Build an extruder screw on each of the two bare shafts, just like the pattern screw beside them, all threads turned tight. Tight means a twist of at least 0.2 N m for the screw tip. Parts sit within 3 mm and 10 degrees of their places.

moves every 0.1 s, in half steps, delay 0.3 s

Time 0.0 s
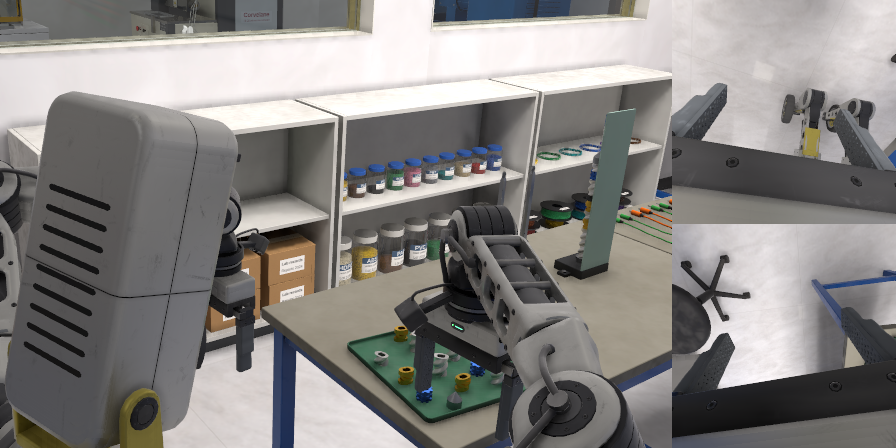C521 R541634440500600500434500575110e548592369 L463650496500600500567500425110e392589481

hold
R500496500 L500496500
R500488500e500488500 L500488500e500488500
R500474500e500474500 L500474500e500474500
R500464500e500462500 L500464500e500462500
R500454500e498458500 L500454500e500458500
R498448500e498456502 L500448500e500456498
R498452500e498456500 L500452500e500456498
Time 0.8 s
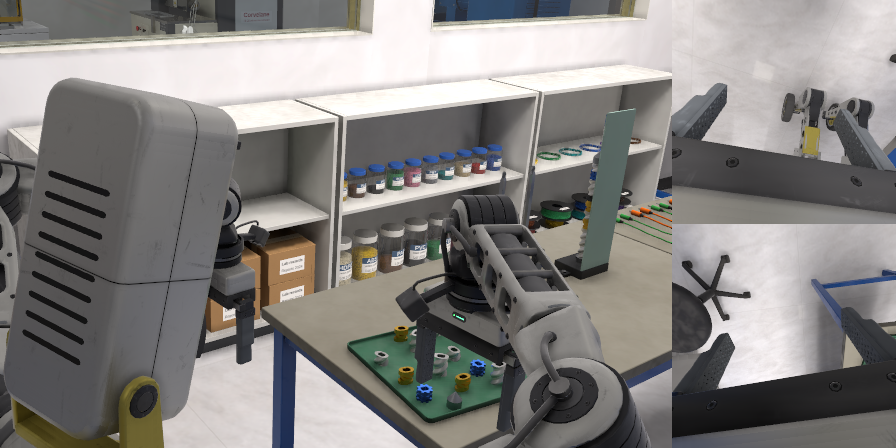C521 R541628440500600500434500575110e548587369 L463645495500600500567500425110e392585480

R500458500e500458500 L500458500e500458500
R502460500e500458500 L500462500e500460500
R500460500e500460500 L500460500e500460500
R500462500e500460500 L500462500e500460500
R500462500e500460500 L500460500e500460500
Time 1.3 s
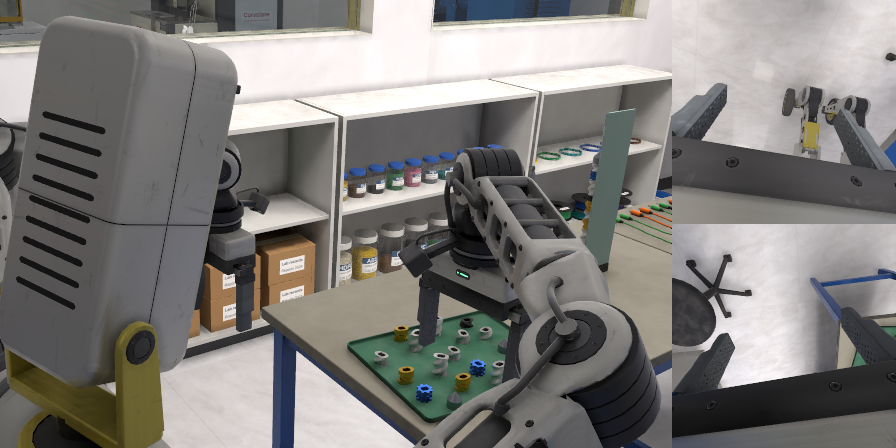C521 R541616440500600500434500575110e547575369 L463632496500600500567500425110e392573480

R500460500e500460500 L500460500e500460500
R500458500e500460500 L500460500e500460500
R500460500e502460500 L500462500e500460500
R500460500e500460500 L500458500e500458500
R500462500e500460500 L500460500e500460500
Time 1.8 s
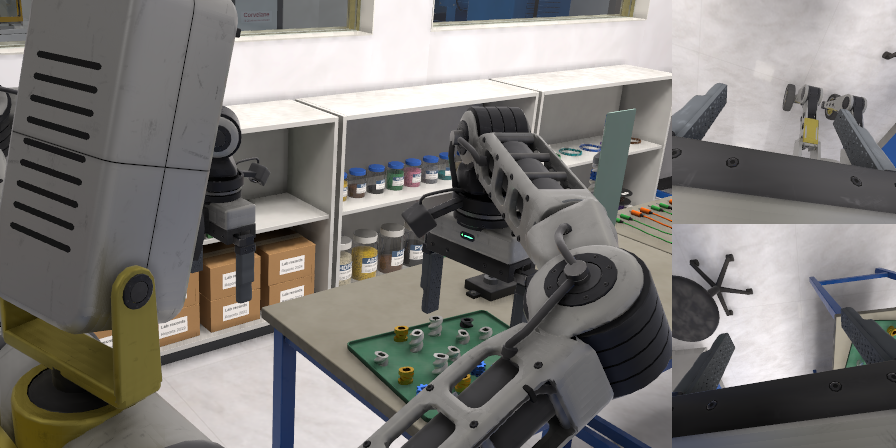C521 R541605440500600500434500575110e547564369 L463621496500600500567500425110e392562480

R500462500e500460500 L500462500e500460500
R500464500e502462500 L500466500e500462502
R500472500e504464498 L500472500e500464504
R500484500e504476498 L500484500e500476502
hold
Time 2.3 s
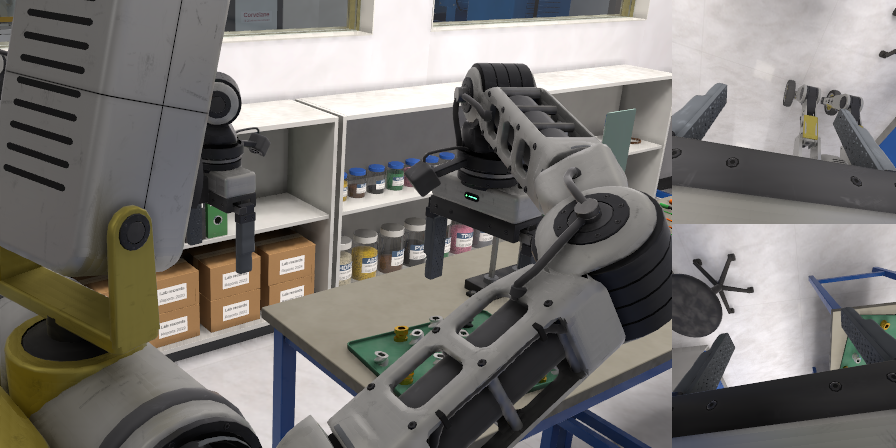C521 R541594440500600500434500575110e547553369 L463611495500600500567500425110e392551480

hold
L500498500
hold
R500498500
B500500502
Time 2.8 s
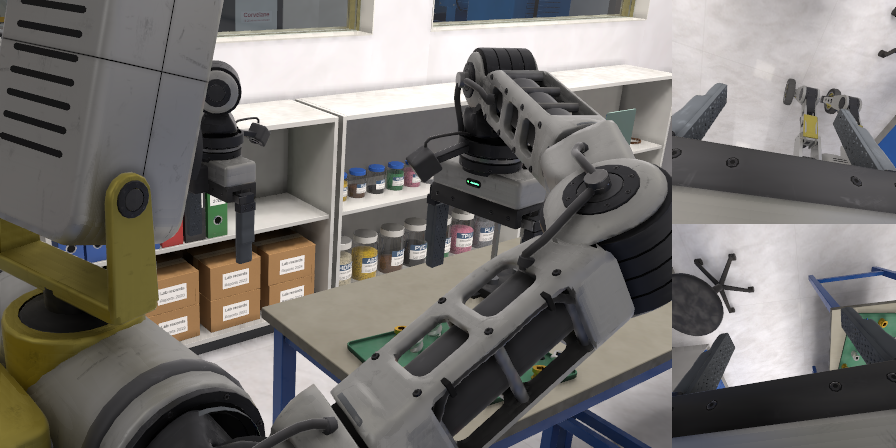C521 R541593440500600500434500575110e548550369 L463609496500600500567500426110e392548481

B502500509
B504500519
B506500530
R498500502 B508500539
L498500500 B510501549
B512501557
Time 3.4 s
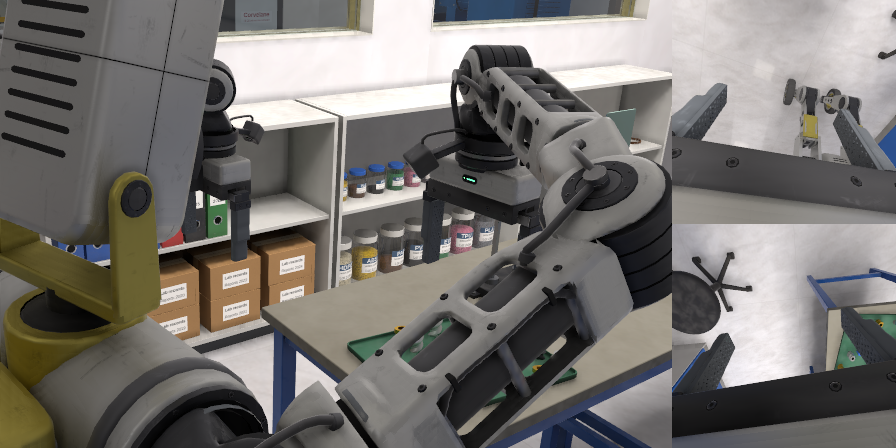C521 R539592443500600500432500573110e548550373 L460608496500600500569500427110e390548480

L498500502 B514501564
R500500502 L498500500 B515501570
B515501575
L498500500 B515501578
B516501580
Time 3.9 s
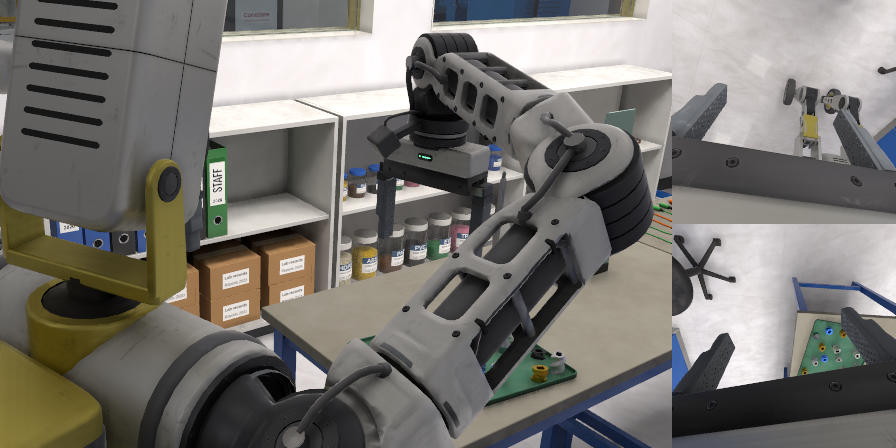C521 R526592467500600500417500556110e550550404 L437609502500600500583500444110e370548468

B517501580
B516501578
B515501576
B515501572
B514501567
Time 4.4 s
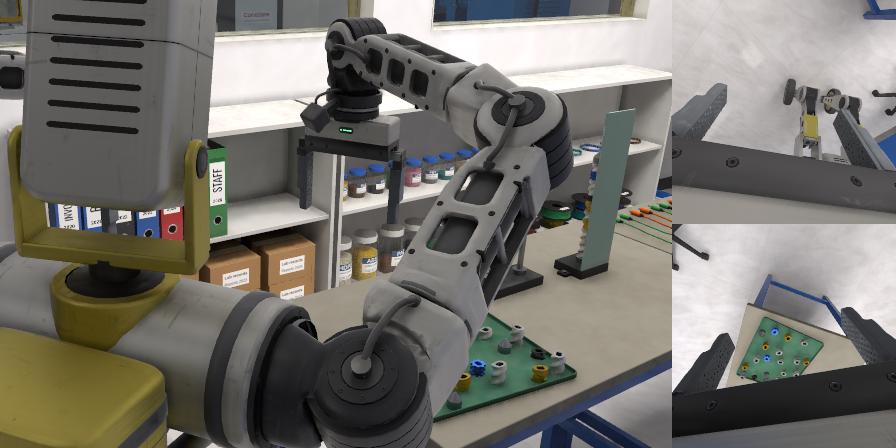C521 R504592491500600500405500533110e545550433 L409609501500600500595500468110e355548453

B512501560
B511501552
B509500543
L502500502 B507500534
B505500524
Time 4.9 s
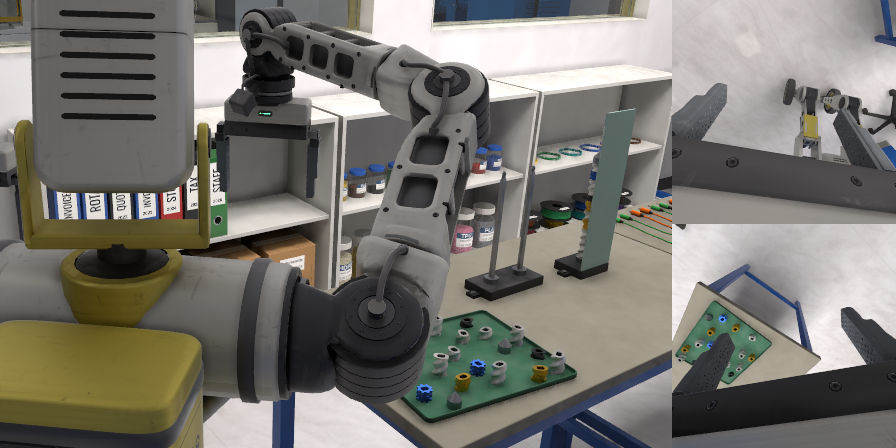C521 R474592509500600500400500505110e528550467 L380609492500600500600500496110e341548430

R502500498 B503500513
L502500502
hold
R502498500
hold
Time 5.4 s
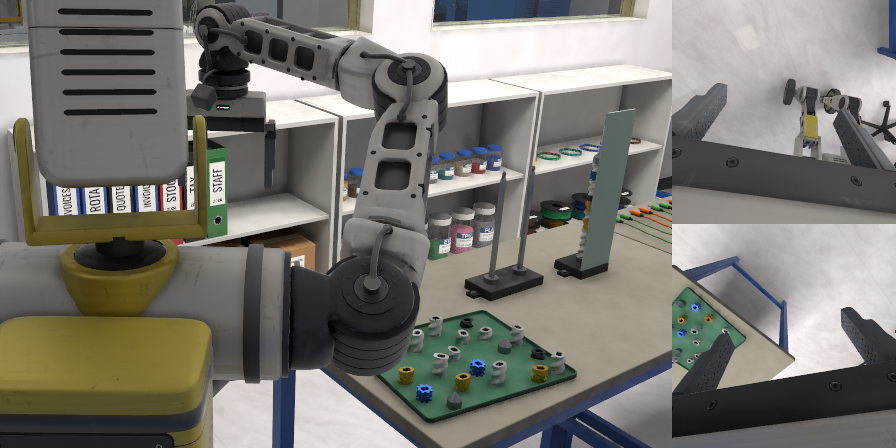C521 R463592513500600500400500495110e523550475 L371609488500600500600500505110e339548423

hold
hold
B502500501
B507500506
B516500514
B526501522
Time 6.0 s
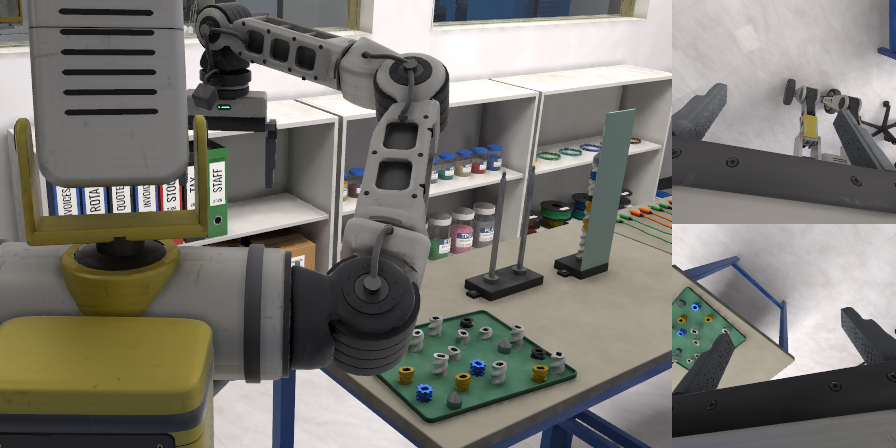C521 R463592513500600500400500495110e523550475 L371609488500600500600500505110e339548424

B535501530
R498502502 L498502502 B542501536
B549502542
B555502548
R496502502 L498502500 B561503552
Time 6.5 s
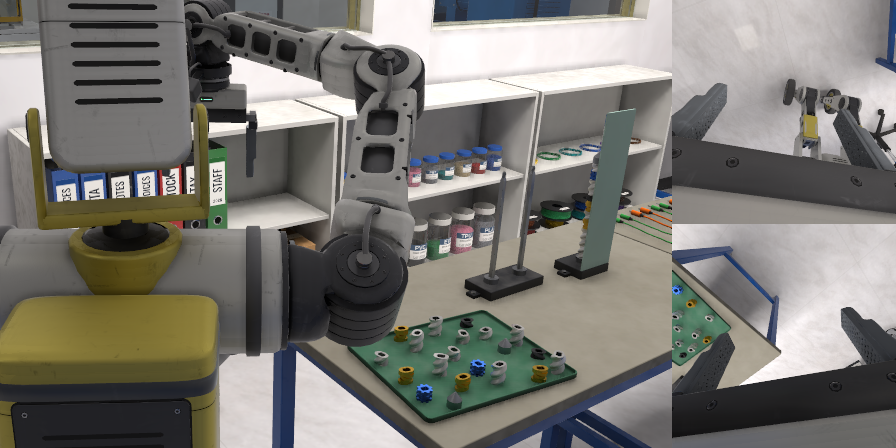C521 R453592526500600500401500488110e517550489 L364609494500600500599500513110e336548427

B565503556
B568504558
B569504560
B569504560
B569504560
